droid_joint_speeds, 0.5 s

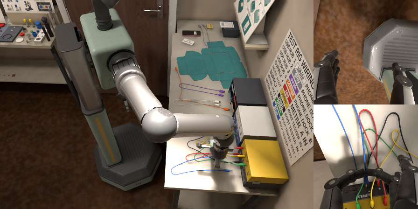R joints 10 109 -38 109 -51 13 41, 360 -563 898, 10 8 -99, 44 89 12, 0, tips 0 -10 129, 23 81 143, 0 7 131, -23 80 144. L joints 29 41 -128 90 -3 -41 -150, 97 254 471, 0 0 -100, 0 -100 0, 126, tips 0 76 145, 23 -74 147, 0 -74 147, -23 -74 147. Torso joints 731. Base. Camera -42 -901 1891, 21 58 -79, 93 -36 -2

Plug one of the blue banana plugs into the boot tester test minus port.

[-0.16, -0.30, 0.59, 0.14, -0.35, -0.13, 0.18, 1.00, 0.000, 0.000, 0.000, 0.000, 0.003, -0.001, 0.000, 0.000, 0.000, 0.000, 0.002, -0.001, 0.00, 0.00, 0.00, 0.01, 0.00, 0.00, 0.00, 0.00, 0.000, 0.000, 0.000, 0.000, 0.000, 0.000, 0.000, 0.000, 0.000, 0.000, 0.000, 0.000, -0.001, 0.000, 0.000, 0.000]
